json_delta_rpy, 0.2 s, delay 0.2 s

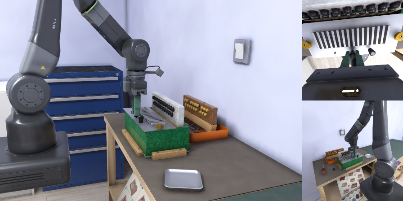R 414 15 122, -1 0 -100, 1 -100 0, 17. Base. Camera 161 -893 387, 32 92 -23, 95 -32 1

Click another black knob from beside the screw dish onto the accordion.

{"arm": {"position": {"x": -0.3, "y": -0.2, "z": -1.3}, "grip": 0.00}}
